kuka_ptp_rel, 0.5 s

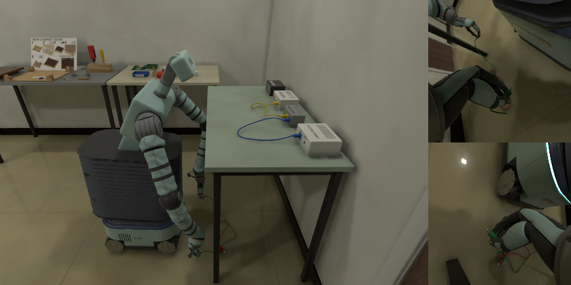R joints 44 36 -76 42 121 -32 -149, 360 -300 160, 37 -8 -93, -66 68 -32, 8, tips 12 29 104, 20 49 105, 6 48 105. L joints 74 24 -130 72 151 27 -104, 354 96 216, 12 21 -97, -10 97 20, 7, tips 13 -27 105, 20 -47 105, 5 -46 105. Torso joints 19. Base. Camera 469 -1140 1343, -2 87 -50, 100 3 0

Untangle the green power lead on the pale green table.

R: PTP_REL {A1 -0.34, A2 -0.03, A3 -0.33, A4 1.11, A5 -0.55, A6 0.90, A7 1.72}
R: GRIP(0.0)
L: PTP_REL {A1 4.00, A2 7.32, A3 0.46, A4 7.86, A5 -5.45, A6 -1.57, A7 -0.32}
L: GRIP(0.0)
